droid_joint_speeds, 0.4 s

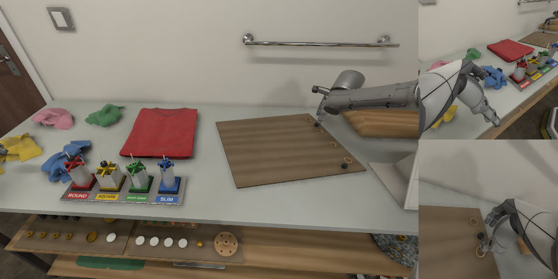R joints 80 80 -110 76 67 -37 81, 707 -678 63, 6 2 -100, 72 -70 3, 47, tips 13 19 134, 25 82 136, 7 83 135, -11 43 71. L joints 42 64 -7 70 103 -92 -14, 640 489 147, -26 -42 -87, -85 53 0, 104, tips 9 10 133, 25 -112 135, 7 -113 135, -11 -113 131. Torso joints 628. Base. Head -15 40. Camera 138 -22 536, 74 -20 -64, -26 -97 0

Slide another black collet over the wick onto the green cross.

[-0.01, -0.01, 0.00, -0.02, 0.02, 0.01, -0.02, 0.55, 0.000, 0.000, 0.000, 0.000, 0.000, 0.000, 0.000, 0.000, 0.000, 0.000, 0.000, 0.000, 0.00, 0.00, 0.00, 0.00, 0.00, 0.00, 0.00, 0.00, 0.000, 0.000, 0.000, 0.000, 0.000, 0.000, 0.000, 0.000, 0.000, 0.000, 0.000, 0.000, 0.000, 0.000, 0.000, 0.000, 0.00, 0.00]
